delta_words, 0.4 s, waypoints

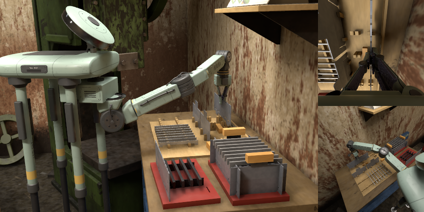R 336 468 1823, 0 100 0, 99 0 11, 3. Base. Camera 630, -1 26 97, 100 3 0

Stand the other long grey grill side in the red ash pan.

R left 13 up 100 near 30 tipaway 0 close 3 B500500500
